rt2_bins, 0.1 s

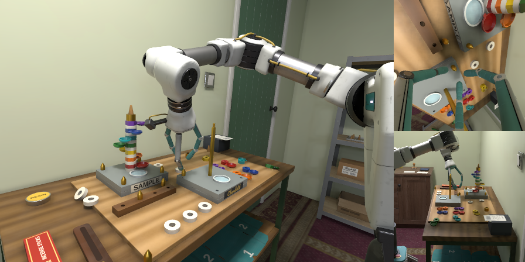R 525 18 106, 27 -46 -85, 42 -74 53, 34, tips 0 -35 200, 16 9 200, -15 9 200. Base. Camera 153 497 310, 55 -81 -18, -82 -57 7

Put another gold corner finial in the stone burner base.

0 129 144 125 140 135 133 215 128 131 128 128 128 128 128 128 128 128 128 128
